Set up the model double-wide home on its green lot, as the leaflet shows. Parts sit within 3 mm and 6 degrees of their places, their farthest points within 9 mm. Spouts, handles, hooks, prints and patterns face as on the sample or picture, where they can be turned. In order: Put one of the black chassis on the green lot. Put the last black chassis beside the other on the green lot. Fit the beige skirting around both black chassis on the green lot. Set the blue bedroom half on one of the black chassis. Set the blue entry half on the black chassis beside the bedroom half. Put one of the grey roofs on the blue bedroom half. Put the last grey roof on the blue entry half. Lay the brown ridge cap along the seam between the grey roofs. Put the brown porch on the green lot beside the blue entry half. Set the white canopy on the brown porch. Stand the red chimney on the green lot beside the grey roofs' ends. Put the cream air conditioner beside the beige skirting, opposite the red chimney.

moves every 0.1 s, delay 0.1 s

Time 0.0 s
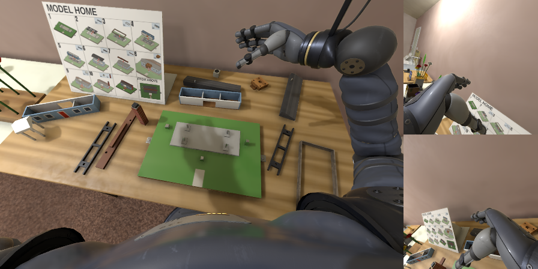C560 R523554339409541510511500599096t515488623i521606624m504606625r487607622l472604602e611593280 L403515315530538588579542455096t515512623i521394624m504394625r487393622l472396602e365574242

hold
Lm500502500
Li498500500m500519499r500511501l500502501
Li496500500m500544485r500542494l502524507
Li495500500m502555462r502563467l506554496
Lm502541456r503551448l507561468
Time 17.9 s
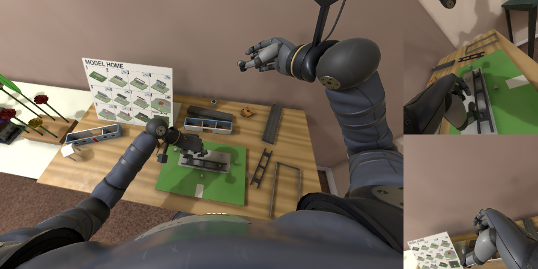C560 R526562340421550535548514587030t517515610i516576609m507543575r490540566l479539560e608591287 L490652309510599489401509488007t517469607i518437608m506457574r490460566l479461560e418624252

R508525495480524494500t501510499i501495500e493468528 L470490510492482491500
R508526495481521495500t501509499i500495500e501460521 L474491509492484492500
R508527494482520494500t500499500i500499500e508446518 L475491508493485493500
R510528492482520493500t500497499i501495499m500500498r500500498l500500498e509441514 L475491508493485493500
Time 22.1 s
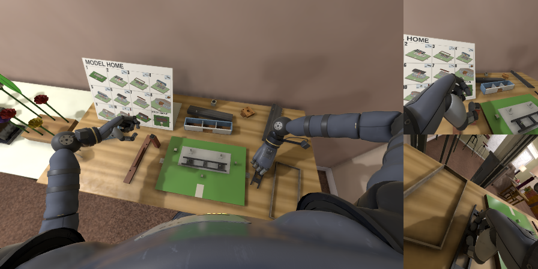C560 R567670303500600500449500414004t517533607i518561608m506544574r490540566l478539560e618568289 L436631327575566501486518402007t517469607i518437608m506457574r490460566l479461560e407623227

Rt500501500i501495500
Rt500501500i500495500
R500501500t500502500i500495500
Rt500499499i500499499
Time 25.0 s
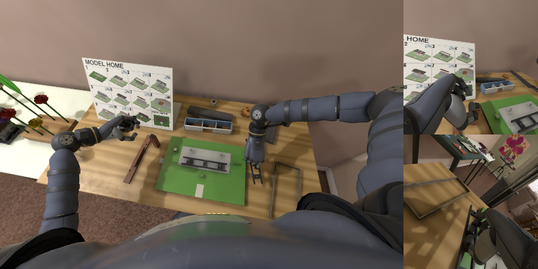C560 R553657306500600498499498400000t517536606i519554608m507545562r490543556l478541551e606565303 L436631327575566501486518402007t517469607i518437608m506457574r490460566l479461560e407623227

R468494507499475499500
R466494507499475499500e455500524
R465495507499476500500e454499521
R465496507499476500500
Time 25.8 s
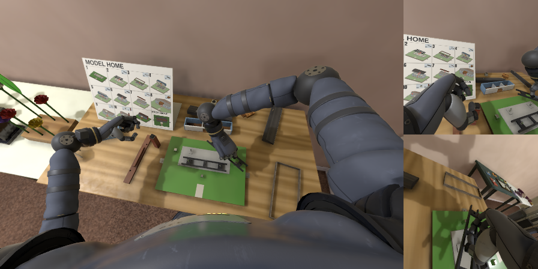C560 R524653312504600495569494428000t517536606i519554608m507545562r490543556l478541551e567567320 L436631327575566501486517402007t517469607i518437608m506457574r490460566l479461560e407623227

R473502505500476499500
R474503505500477499500
R477505504500480500500
R480507503500484500500
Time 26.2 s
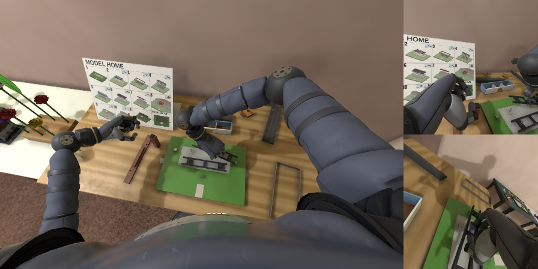C560 R512654315507600496590492458000t518535606i519554608m507545562r490543556l478541551e550568321 L436631327575566501486517402007t517469607i518437608m506457574r490460566l479461560e407623227

R484507503500489499500
R488505502500493500500
R494503501500496500500
hold
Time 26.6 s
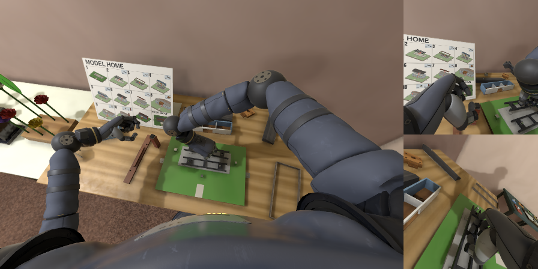C560 R504657316508600497597491476000t518535606i519554608m507545562r490543556l478541551e540569320 L436631327575566501486518402007t517469607i518437608m506457574r490460566l479461560e407623227

hold
hold
R500499500
hold
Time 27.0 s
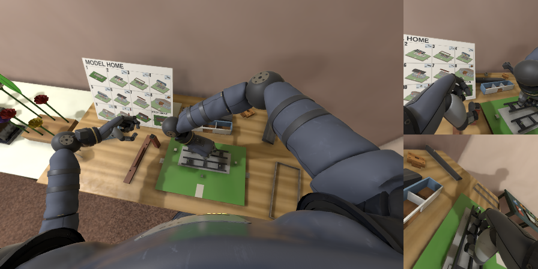C560 R504657316509600498597491477000t518535606i519554608m507545562r490543556l478541551e539570319 L436631327575566501486518402007t517469607i518437608m506457574r490460566l479461560e407623227

hold
hold
R501502501501498501500
R502504501501497501500
R502506500501498500500
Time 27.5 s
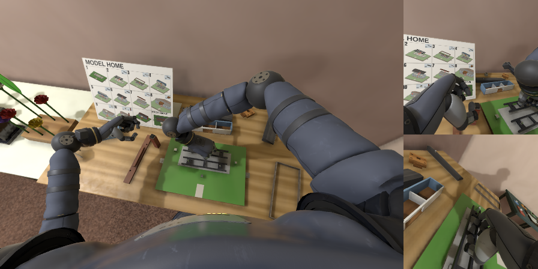C560 R504657316508600499597492478000t518535606i519554608m507545562r490543556l478541551e539569319 L436631327575566501486518402007t517469607i518437608m506457574r490460566l479461560e407623227

R501509500
R500510500
R500510500
R500510500
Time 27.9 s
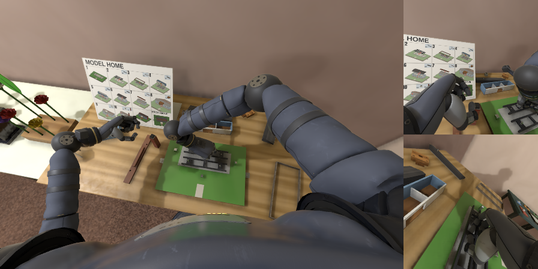C560 R504661316508600499598492480000t518535606i519554608m507545562r490543556l478541551e539571319 L436631327575566501486518402007t517469607i518437608m506457574r490460566l479461560e407623227

R500509500
R500505500
hold
hold
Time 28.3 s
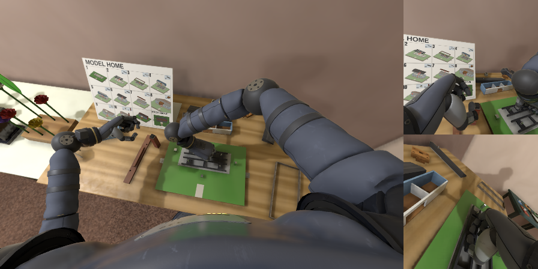C560 R504664317508600499598492479000t518535606i519554608m507545562r490543556l478541551e538574318 L436631327575566501486518402007t517469607i518437608m506457574r490460566l479461560e407623227

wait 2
Rt500502499i500497498
Rt500501500i500499500
Rt500498500i500502500
Rt500497500i500503500
Rt500495501i499504499
Rt500495501i499507500m500499503r500499502l500499501
Rt500499500m500499507r500497503l501497503
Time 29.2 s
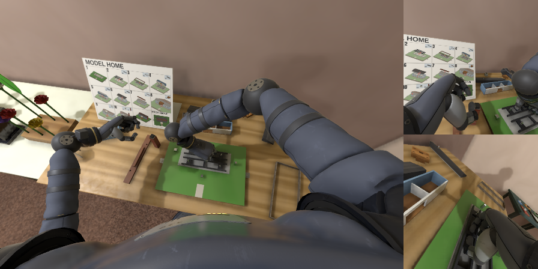C560 R504664316508600499598492479005t517531607i518558608m507545562r490543556l478541551e538574318 L436631327575566501486518402007t517469607i518437608m506457574r490460566l479461560e407623227

Rm500498507r500498506l500498505
Ri500501500m500499507r500499504
Rm500500505l500500502
Rr500500502l501500502
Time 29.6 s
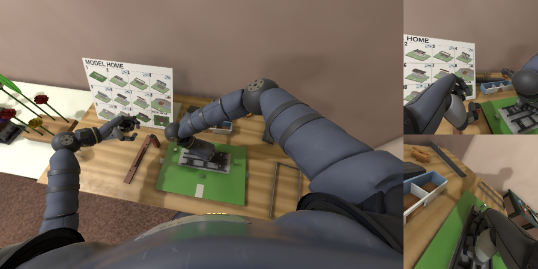C560 R504664316508600499598492479006t517531607i518563608m507543571r490541561l478539556e538574318 L436631327575566501486518402007t517469607i518437608m506457574r490460566l479461560e407623227

Rm500501502
Rr500500502l501500502
R500497500r500500502l500500502
R500491500r500500502
R500484500r500500502
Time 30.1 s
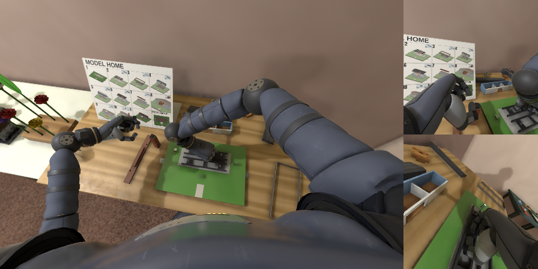C560 R504664316508600499598492480007t517531606i518563608m507544574r490541564l479539558e538573318 L436631327575566501486518402007t517469607i518437608m506457574r490460566l479461560e407623227

R501477500l500500501
R501477500
R500482500
R500489499
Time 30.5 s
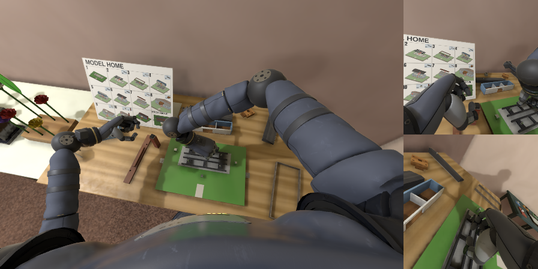C560 R504655317508600500598492480007t517531606i518563608m507544574r490540566l478539559e540568320 L436631327575566501486518402007t517469607i518437608m506457574r490460566l479461560e407623227

R500495500
hold
hold
hold
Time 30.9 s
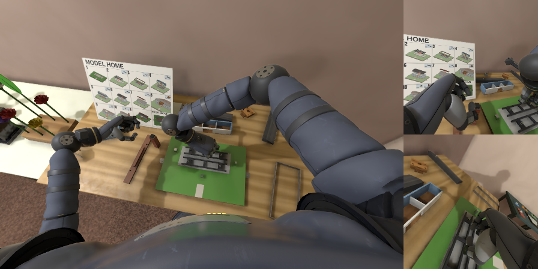C560 R504652316508600499598492479007t517531606i518563608m507544574r490541566l478539560e541566321 L436631327575566501486518402007t517469607i518437608m506457574r490460566l479461560e407623227

Rt500495505i499508504m499501505r500500501
Rt500476515i497530509m498512524r499500513l501500505
Rt499451511i498546506m496546540r496524541l499508530
Rt495443496i501549497m497577529r495564545l494541545
Rt497458486i504532492m498574508r497588522l489578523
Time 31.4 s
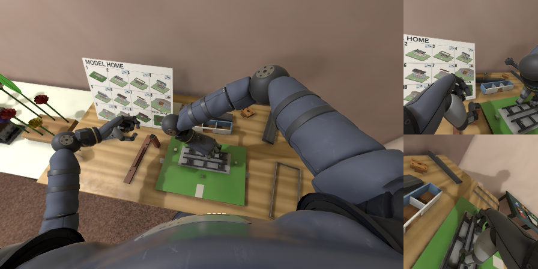C560 R504652316508600499598492479074t517496622i515601617m504569610r488549596l479540580e541566321 L436631327575566501486518402007t517469607i518437608m506457574r490460566l479461560e407623227

Rt498479487i505521491m501545493r500567498l490575496
Rt501493494r502531489l496543482
Rt501498497i502506497r502509494l502513489
Rt501503503i501497503m501495504r501496504l504496504
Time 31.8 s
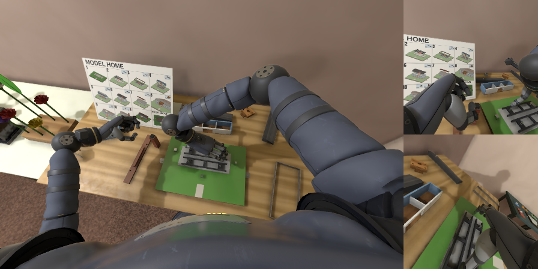C560 R504652316508600499598492480096t515464607i520629607m504630609r487629606l468620589e541566320 L436631327575566501486518402007t517469607i518437608m506457574r490460566l479461560e407623227

R502499498500503501500t500511509i501488510m500487510r500489509l503491509
R505497496500506501500t500511509r500488510l502490509
R507497495499511502500t500510507i500488509m500488509r500488508l501495504
R508497495499515503500t500507504i500495504m500495504r500495504l500497502
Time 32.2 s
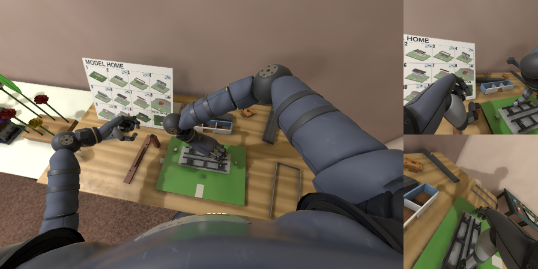C560 R506652315507600499596493473096t515474615i521619616m504619618r488619615l472612597e543566321 L436631327575566501486518402007t517469607i518437608m506457574r490460566l479461560e407623227

R509498494499520504500i500494503m500495503r500496503
R511498493499524505500t500504502r500498501
R513498492499529507500t500499500i500496502
R514498491498532509500t500500499i500495502m500497501
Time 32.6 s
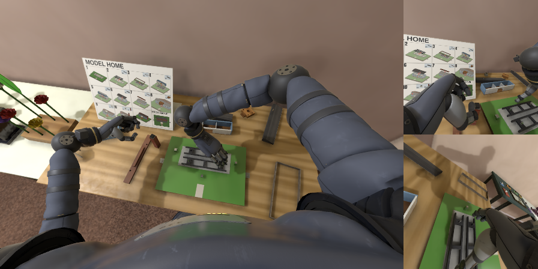C560 R510651312499600497582499443096t515481619i521612620m504613622r488613618l472610598e553567321 L436631327575566501486518402007t517469607i518437608m506457574r490460566l479461560e407623227

R514499491497534511500t500498499i500500501m500500501
R515500490497535512500t500502501i500502499m500501500e558502487
R516500489497535512500
R516499489496534513500
